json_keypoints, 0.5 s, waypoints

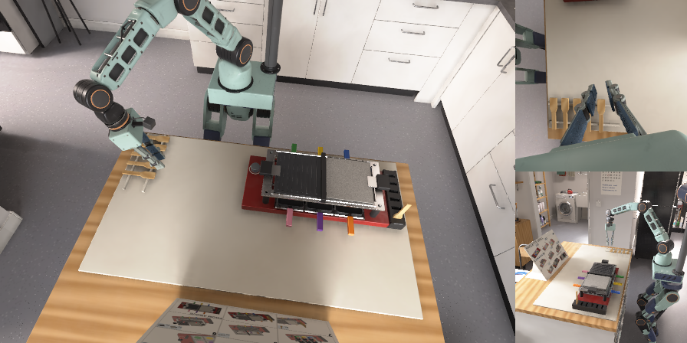R 514 -162 133, -8 31 -95, 96 26 0, 24. Base. Camera 1040 194 892, -57 -4 -82, -13 99 4
{"arm": {"points": [524.3, -199.1, 246.6, 493.1, -168.2, 132.8, 535.5, -156.5, 132.8]}, "base": [0.0, 0.0, 0.000]}

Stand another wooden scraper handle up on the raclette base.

{"arm": {"points": [510.0, -386.6, 163.9, 487.7, -317.5, 65.8, 531.7, -317.6, 65.6]}}
